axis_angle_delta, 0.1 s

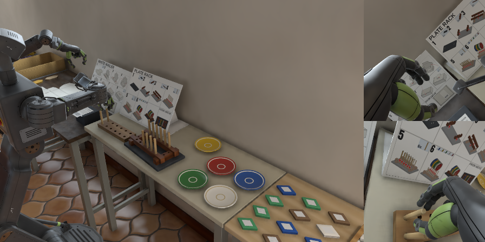R 512 123 110, -1 0 -100, 88 -47 -1, 22, tips 15 28 124, 24 64 126, 6 65 125, -10 41 66, -21 39 60. L 480 291 346, 17 -5 -98, -95 25 -18, 44, tips 15 -17 124, 24 -76 126, 6 -76 125, -10 -40 66, -22 -39 59. Base. Camera -357 -1463 998, 59 64 -49, 72 -69 -3

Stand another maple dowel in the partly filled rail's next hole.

right position: 0.0 0.0 -0.9; rotation: 0.43 -0.90 0.04 0.1; gripper: 1.3; thumb: 0.0 0.4 0.0; index: 0.0 -0.7 0.0; middle: 0.0 -0.5 0.0; ring: 0.0 0.0 0.0; little: 0.0 0.0 0.0
left position: 0.0 0.0 0.0; rotation: 0.91 -0.42 0.05 0.1; gripper: 4.4; thumb: 0.0 0.0 0.0; index: 0.0 0.0 -0.1; middle: 0.0 0.0 0.0; ring: 0.0 0.0 0.0; little: 0.1 0.0 0.0
base: 0.0 0.0 0.0
